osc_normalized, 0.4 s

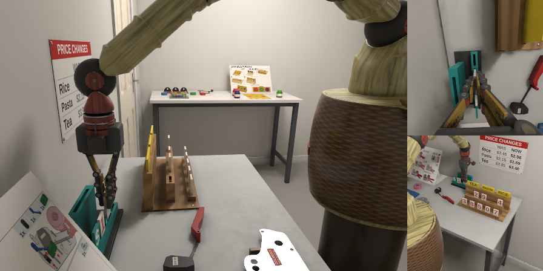R 667 441 86, 0 0 -100, -92 -39 0, 5. Base. Camera 276 944 430, 28 -91 -30, -95 -30 2

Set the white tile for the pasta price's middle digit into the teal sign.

[-0.003, -0.002, -0.070, 0.000, 0.000, 0.000, 1.00, 0.000, 0.000, 0.000]
